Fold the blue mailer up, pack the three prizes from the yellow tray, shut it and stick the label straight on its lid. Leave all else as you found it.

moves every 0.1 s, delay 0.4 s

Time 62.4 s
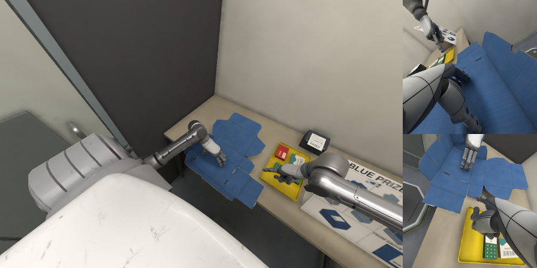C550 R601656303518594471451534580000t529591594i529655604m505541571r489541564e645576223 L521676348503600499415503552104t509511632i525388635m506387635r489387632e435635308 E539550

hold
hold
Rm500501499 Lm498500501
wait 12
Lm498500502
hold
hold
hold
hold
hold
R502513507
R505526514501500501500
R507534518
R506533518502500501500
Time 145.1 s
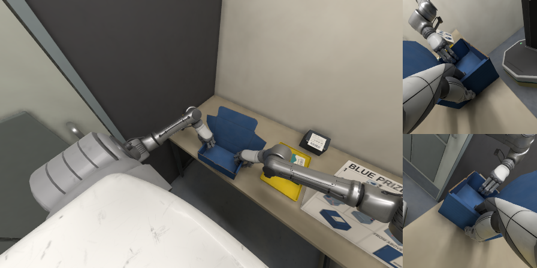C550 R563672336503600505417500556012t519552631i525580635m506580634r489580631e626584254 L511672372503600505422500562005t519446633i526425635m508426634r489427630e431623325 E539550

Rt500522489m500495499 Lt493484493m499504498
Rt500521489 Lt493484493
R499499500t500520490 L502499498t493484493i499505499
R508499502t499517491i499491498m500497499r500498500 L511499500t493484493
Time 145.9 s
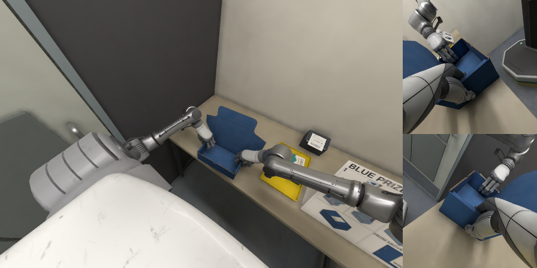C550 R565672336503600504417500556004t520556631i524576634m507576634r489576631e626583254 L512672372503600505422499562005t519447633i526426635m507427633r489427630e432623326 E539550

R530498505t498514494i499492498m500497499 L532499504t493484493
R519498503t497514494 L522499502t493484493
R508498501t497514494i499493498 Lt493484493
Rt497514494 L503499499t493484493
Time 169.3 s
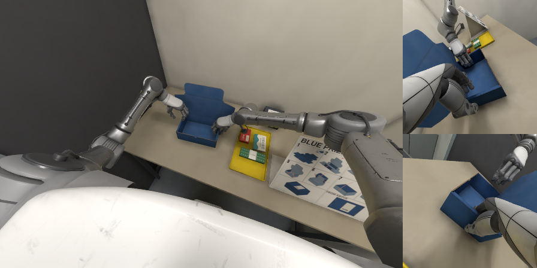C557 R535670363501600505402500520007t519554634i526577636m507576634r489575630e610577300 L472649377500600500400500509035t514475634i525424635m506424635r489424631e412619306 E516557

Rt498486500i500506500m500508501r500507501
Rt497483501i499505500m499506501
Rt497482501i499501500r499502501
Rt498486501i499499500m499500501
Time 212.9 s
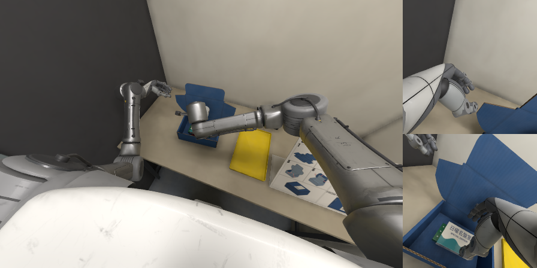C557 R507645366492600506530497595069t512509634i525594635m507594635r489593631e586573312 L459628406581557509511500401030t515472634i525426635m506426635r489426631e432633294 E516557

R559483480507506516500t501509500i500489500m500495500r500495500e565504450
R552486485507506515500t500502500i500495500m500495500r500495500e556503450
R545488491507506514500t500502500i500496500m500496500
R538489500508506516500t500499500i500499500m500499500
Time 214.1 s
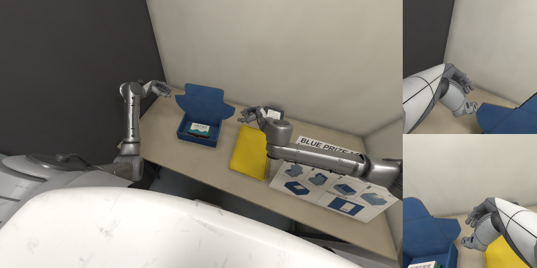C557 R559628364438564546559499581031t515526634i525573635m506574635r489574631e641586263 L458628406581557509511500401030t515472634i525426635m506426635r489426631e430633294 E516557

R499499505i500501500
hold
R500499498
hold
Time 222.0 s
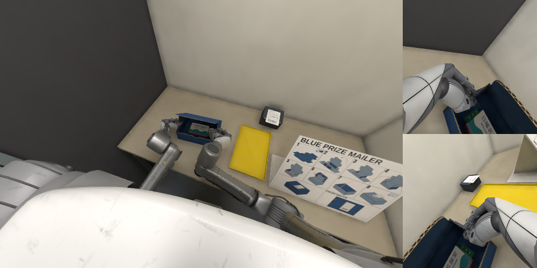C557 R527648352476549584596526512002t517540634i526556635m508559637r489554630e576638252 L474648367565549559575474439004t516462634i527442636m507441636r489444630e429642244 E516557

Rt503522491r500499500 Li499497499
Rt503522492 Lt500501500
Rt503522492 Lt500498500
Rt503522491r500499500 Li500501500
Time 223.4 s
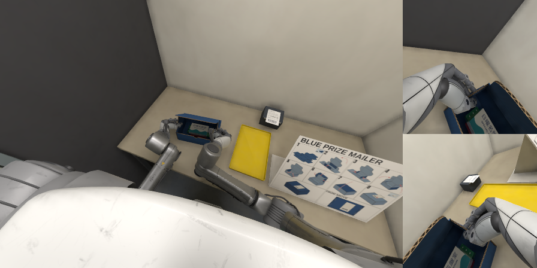C557 R527648352476549584596526512001t517541633i526556634m508559637r489551630e576638252 L473647363565550557574474438019t516466634i527432635m507431636r488433631e426641241 E516557

L482491510500521518500t498511500i500490500m500490500r500487500e433468537
L483491509500520517500t498511500i500490500m500489500r500487500
L489493505500514511500r500490500
Li500496500
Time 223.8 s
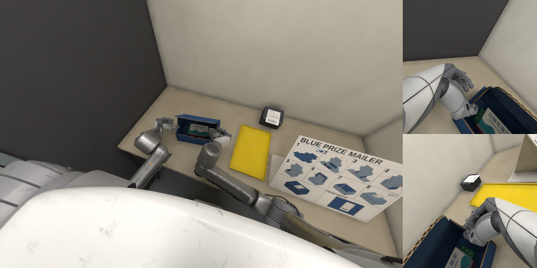C557 R527648352476549584596526513001t517541633i526556634m508559637r489551630e576638252 L466644362566561545564487424047t513480634i525417635m507417635r488419631e406634247 E516557

hold
Lt500501500
L501499499
Le514510494
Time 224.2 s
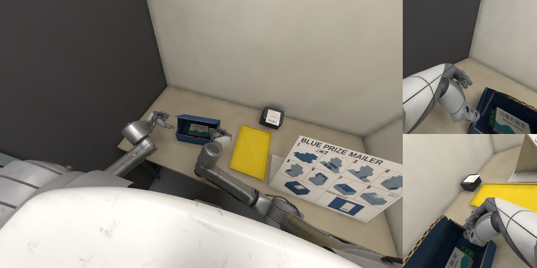C557 R527648352476549584596526513000t517541633i526556634m508559637r489551630e577638252 L462642364563571532549496413068t512491634i525407635m507407635r488406631e391624256 E516557

Le528520488
Le536524485
Le539523486
Le541521487
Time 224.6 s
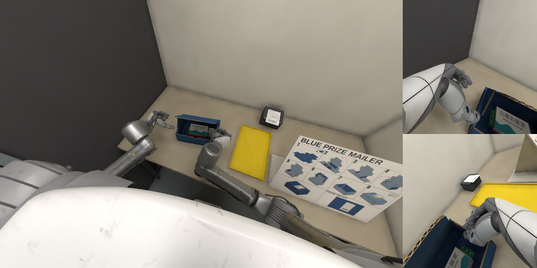C557 R527648352476549584596526513000t517541633i526556634m508559637r489551630e577638252 L462642364563571532549496413069t512492634i525407635m507406635r488406631e393626256 E516557

Le537517490
Rt503521491i497490496m498489494r500499500
hold
hold
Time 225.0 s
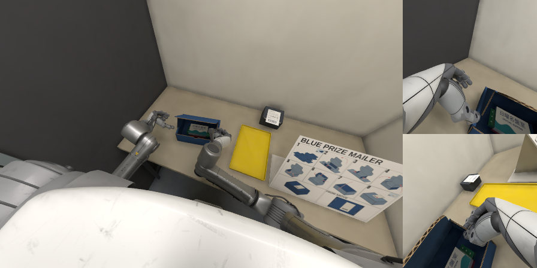C557 R527648352475549584596526513000t517541633i526556634m508559637r489551630e576638252 L462642364563571532549495413069t512492634i525407635m507406635r488406631e408635250 E516557

L494496505500509507500
L489493511499518514500
Rt503522491m500490495r500499500 L489492519496522515500
Rt503522491i498491496 L494493524492523513500
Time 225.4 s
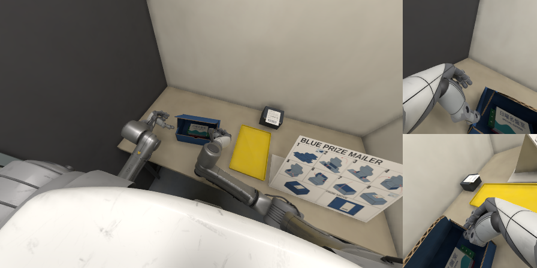C557 R527648352476549584596526513001t517541633i525556634m506559636r489550630e576638252 L462642364563571532549496413069t512492634i525407635m507406635r488406631e413637248 E516557

Rt503521492 L501493531487522509500
Rt503521492 L507493536483520506500
Rt503521492 L512495540480518504500
Rt503521491 L514496542478518503500
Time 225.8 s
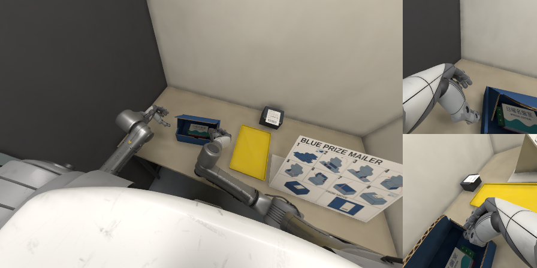C557 R527648352476549584596526513000t517541633i525556635m507559636r489549630e577638252 L458641371555583511524497403070t512492634i525407635m507406635r488406631e394625267 E516557

Rt503521491 L516496542478517502500
Rt502521491 L518496540478516502500
Rt502521491 L522498533479513501500
Rt502521491 L527501525481509499500
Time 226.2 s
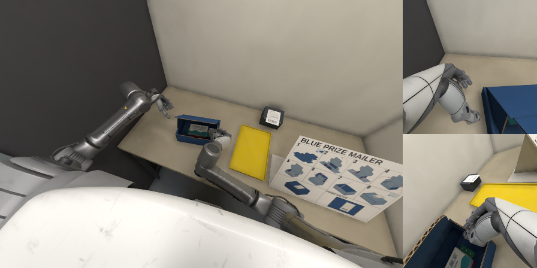C557 R527648352476549583596526513000t517541633i525556634m507559636r489549630e577638252 L462640385547584474498472404070t512492634i525407635m507406635r488406631e390609299 E516557

Rt502521491 L532504513484503498500
Rt502521491 L538507504485499498500
Rt502521492 L545511495484494497500
Rt502521492 L550513490484492495500
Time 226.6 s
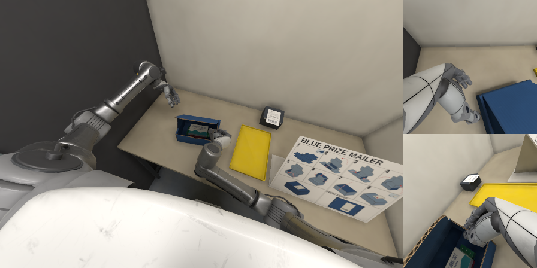C557 R527648352476549583596526513000t517541633i525556634m507558636r489549630e576638251 L470639397539571441480444420070t512492634i525407635m507406635r488405631e407597325 E516557

Rt502521492 L545512489487492495500
Rt502521491 L535509491490493496500
Rt502522491 L520504494
Rt502521491 L508501497498498500500
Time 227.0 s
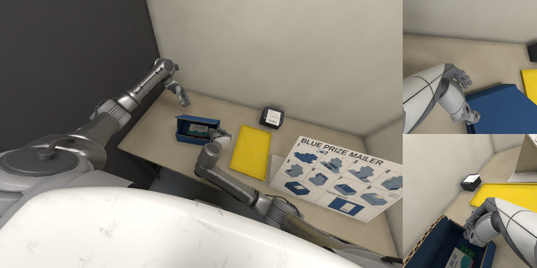C557 R527648352476549583596526513000t517541633i525556634m507558636r489549630e576638251 L487642396546553429481428434070t512492634i525407635m507406635r488405631e424598332 E516557

Rt502521492
Rt502521492
Rt502521492
Rt502521491
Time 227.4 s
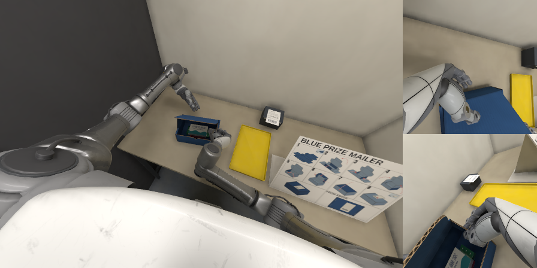C557 R527648352475549583596526513000t517541633i525556634m507559636r489549630e576638251 L497645394552544427482422440070t512492634i525407635m507406635r488405631e430600333 E516557

Rt502521491 L501499497
Rt502521491 L507504491502498499500
Rt501521492 L513510484503496499500
Rt501521492 L516513480503495499500
Rt501521492 L514512481503495499500
Rt501521492 L508510484503497499500
Rt501521492 L503508487503498499500
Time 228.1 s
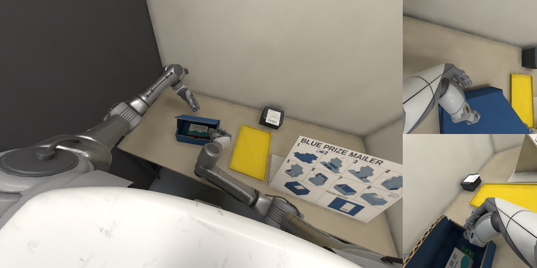C557 R527648352475549583596526513000t517541633i525556634m507558636r489549630e576638251 L499646392554545429483423438070t512492634i525407635m507406635r488405631e428604330 E516557

Rt501521492 L501505492
Rt501521491 L500502496
Rt501521491
Rt501521491
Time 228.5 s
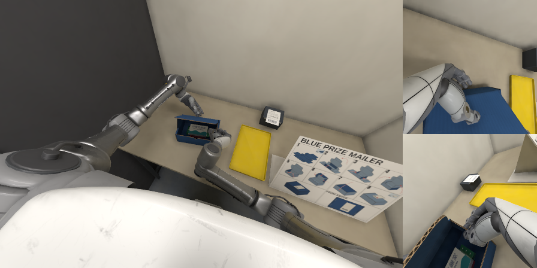C557 R527648352475549583596526513000t517541633i525556634m507559636r489549630e576638251 L503651386558548434486426434070t512492634i525407635m507406635r488405631e425610323 E516557

Rt501521492 Lt500499500
Rt501521492
Rt501516494i498494497m499492496 Lt500498500
Rt500506498i499498499m500497499
Rt500499500i500501500m500501500
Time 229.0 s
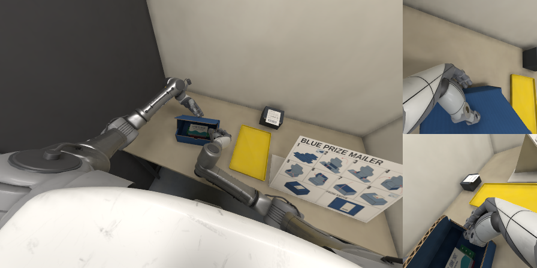C557 R527648352475549583596526513002t517540633i524557634m507559636r489549630e576638251 L503652385559548435486426434070t512493634i525407635m507406635r488405631e425611322 E516557

Rr500501500
Rt500499500m500501500r500502500
Ri500501500m500501500
Rt500497500i500503500m500503500r500504500
Ri500504500m500504500 Lt500498500
hold
Ri500504500m500503499r500504501 Lt500497500
Rm500502499r500507501
Rt500500501i500503501r500509501
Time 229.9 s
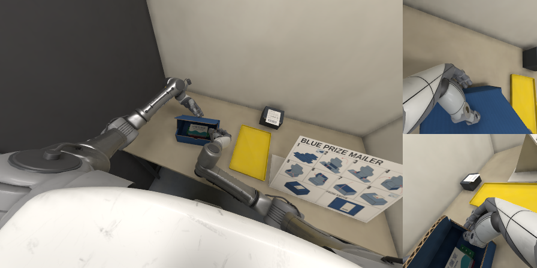C557 R527648352475549583596526513008t516537633i525560634m507563636r489553630e576638251 L503652385559548435486426434070t512493634i525407635m507406635r488405631e425611322 E516557

Rr500509500
Rr500506500
hold
R501499497t500499500i500502500m500501500r500502500
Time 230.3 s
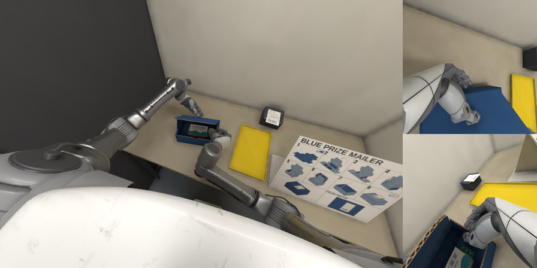C557 R527648352475549583595526513013t516536634i525564635m507566635r489560631e576638251 L503652385559548435486427434070t512492634i525407635m507406635r488405631e425611322 E516557

R501497488500500499500t499495500i500505500m500505500r500505500
R501494478500499498500i500505500r500505500
R503491477499498493500
R507489482499496487500
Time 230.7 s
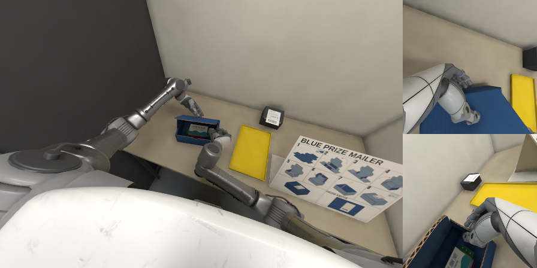C557 R527648351475549583596526513014t516536634i525565635m507566635r489566631e576638251 L503652385559548435486426434070t512492634i525407635m507406635r488405631e425611322 E516557

R511486489499494480500e517494510
R513484492498492475500
R515483493498492473500e515494508
R514483492498492473500e509499497
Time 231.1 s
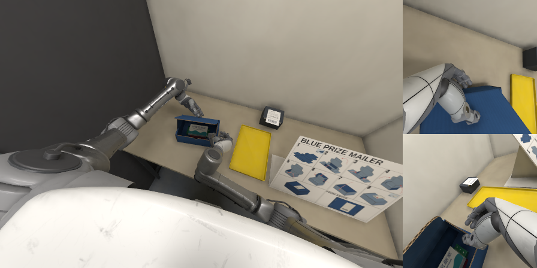C557 R528645344477553582597517516023t515531634i525570635m507571635r488571631e579639247 L503652385559548435486426434069t512491634i525407635m507406635r488405631e425611323 E516557

R511483491498491473500e505502491
R507483490497490473500e504502491
R500482490495489474500e508496504
R491482490493488476500e511490519
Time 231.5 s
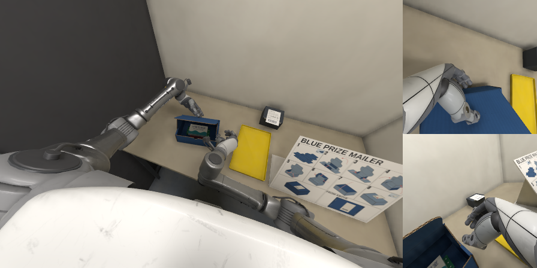C557 R534639340489562578595482527023t515531634i525570635m507571635r488571631e585636249 L503652385559548435486426434069t512491634i525407635m507406635r488405631e424611322 E516557

R480482489491486478500e504489526
R471481488489485480500e494491527 Lt500500501
R463480488487484481500e484492529
R459480489486483482500e477491531
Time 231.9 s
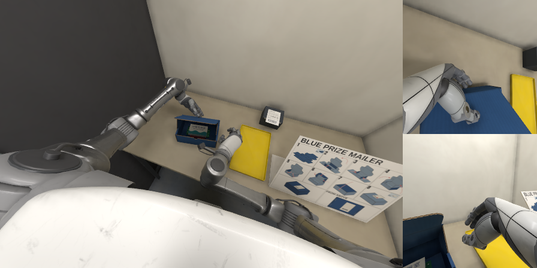C557 R534633337502569573577453543023t515531634i525570635m507571635r488571631e588635251 L503652385559548435486426434068t512490634i525407635m507406635r488405631e425611323 E516557

R456482494487483483500e470490533
R454483501488484486500e466488533 Lt500500499
R452486509488486489500e463486531
R453488515490487493500e465484528 Lt500500499
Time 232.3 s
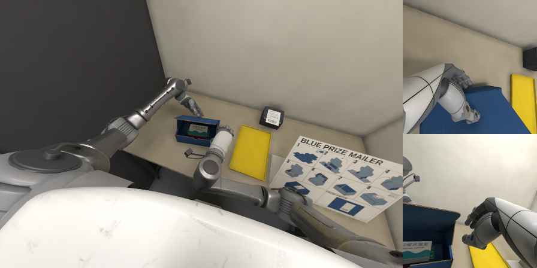C557 R521626332508579560550445567023t515531634i525570635m507571635r488571631e582632262 L503652385559548435486426434069t512491635i525407635m507406635r488405631e425611322 E516557

R460491515492489496500e474481528
R471493512494492498500e485480527 Lt500501500
R485495507497496499500e493486518
hold
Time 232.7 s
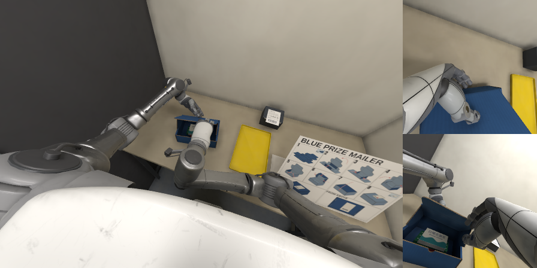C557 R502620335511587548525451583023t515531634i525570635m507571635r488571631e568626275 L503652385559548435486427434069t512491634i525407635m507406635r488405631e425611322 E516557

R501499499
hold
hold
hold
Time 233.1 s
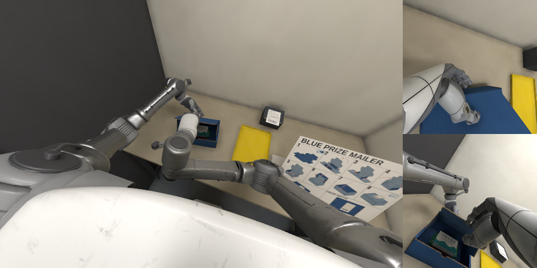C557 R493619338510589544518455587023t515531634i525570635m507571635r488571631e563621282 L503652384559548435486427434069t512492634i525407635m507406635r488405631e425611322 E516557

R501501500497499501500t501505500i500497500m500496500r500497500e503497503 L500499498
R502503501495499501500t501506500i500495500m500495500r500496500e505495506 L500498497
R503503502494499501500t501506500i500495500m500495500r500496500e505494507 L500498497501499500500
R503503502494499501500t501505500i500495500m500495500r500496500e504495506 L500498497
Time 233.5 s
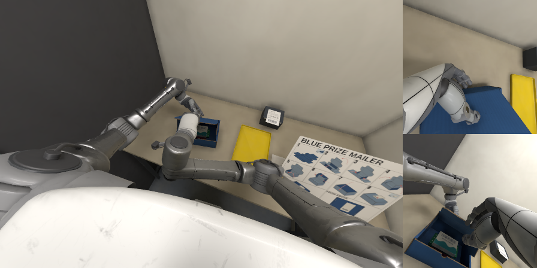C557 R493619338509589544518455587023t515531634i525570635m507571635r488571631e563621282 L503652384559548435486427434069t512492634i525407635m507406635r488405631e425611322 E516557

R502502502494499502500t501505500i500495500m500495500r500496500 L500498496
R503503502494500502500t501504500i500495500m500496500r500496500 Lt500501501
R502505502495500501500t501505500i500494500m500496501r500496500 L501499497
R502505502497500500500t501504500i500494500m500498501r500496500 L501498498
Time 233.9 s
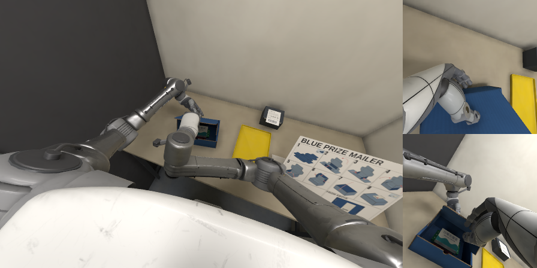C557 R494621339508593537517462591011t516537634i525565636m507564635r489566631e565619285 L503652384559548436487427433069t512491634i525407635m507406635r488405631e424611321 E516557

R502506503498500500500t501504500i500495500m500499502r500496500 L501498498
R502507503t500505499i499497499m500502502r500495501e500504495
R502507503498500501500t502515494i498492496m500500501e500505494 L500498498t499503499i500501500
R502508502t501509497i499496498m500502501 Lt500497499i500504500m500502500
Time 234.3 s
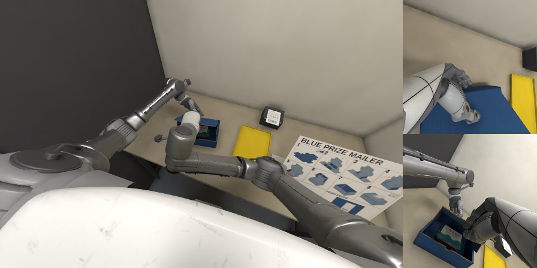C557 R494622340506595531518468593000t517543635i525558636m506554633r489560631e565619285 L503652384559548436487427433069t512492635i525407635m507406635r488405631e424612321 E516557

R501510500498500500500t501505498i500498499m500504502 Lt500495500r500501500
R501512498498500500500i500499500 Lt500493500r500501500
R500514497498500501500i500499500 L501500498500499500500t500494500
R501514497498500501500 L501500497501499500500t499504499i500496500m499498500r499506501
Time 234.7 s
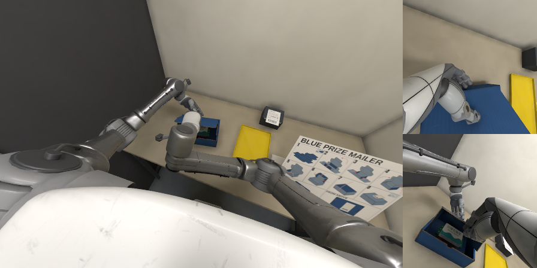C557 R495624341505595529518470594000t518544634i524554634m506550632r489555631e565620283 L503651384559549436486427433070t511493634i525408635m507406635r489402631e423612321 E516557

R501514497498500500500 Lt499505500r498507501
R501514497498500500500r500501500 Lr498509501
R501515498 Lr498510501
R502514499500500500500t501506498 Lr498511500
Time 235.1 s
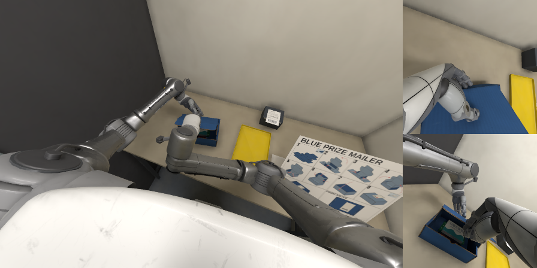C557 R494628339505596527518472594000t517543634i524554635m506549631r489554631e565622281 L503651384560549437487428431062t512487634i525410635m507407635r490400631e423612321 E516557

R502514500501500500500i500501500 Lm500501500r498512500
R502514500502500500500 Lr497513500
R502514501 Lr497514500
R502513501502500500500e507501499 Lr497514500
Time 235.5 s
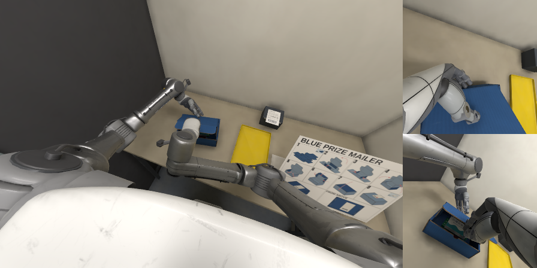C557 R494632337506596526518473595000t517542635i524553634m506548631r489553630e565624279 L503651384560550437487429431070t512492634i525406635m506405635r490400631e423612321 E516557

R501513501502500500500 Lr498515500
R501513500503500500500t501505499 Lr498515500
R501512500504499500500 Lr499514500
R501511500505499499500i500499500
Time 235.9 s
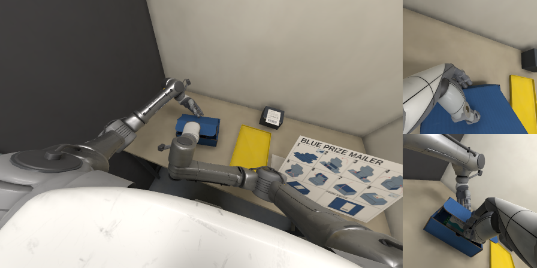C557 R494637337506596528518471594000t517543634i524554635m506549632r489555631e567625277 L503651384560550437486429431069t512492634i525406635m506406635r489402631e422612320 E516557

R501512501504500499500
R502511501504500500500
R502508501 Lr501509500
R501503500 Lr501507500
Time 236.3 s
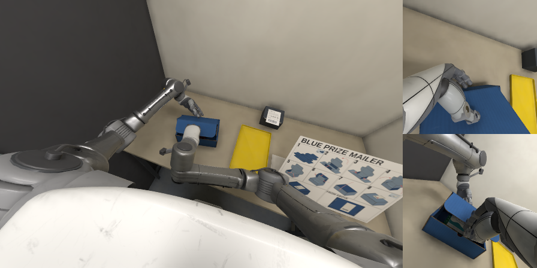C557 R494642337507594533517466593000t517544634i525555635m506550632r489555631e569626275 L503651383560550437487429431069t512492634i525406635m506406635r487407631e422612320 E516557

Lr501505500
Ri499498499 Lr500504500
Lr500503499
Rt501504499 Lr500502499
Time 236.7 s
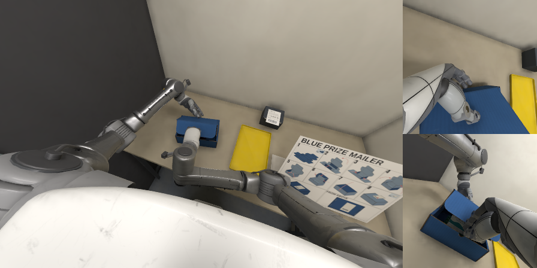C557 R494645338507593536517463591000t517544634i525556635m506551633r489555631e570627274 L503651383560549437487429431069t512492634i525406635m506406635r488411632e422612320 E516557

R501500500501500500500 Lr500501499
R502503502503500499500 Lr501500500
R502506504505499499500 L500499499500499500500r501499500
R503508506507498499500 L499500499
R503509506507498499500i500497500 L499500498500498500500r500499500
R504509506507498499500 L499500498
R504508505506499499500i500497499e507497503 L499500498r499498501
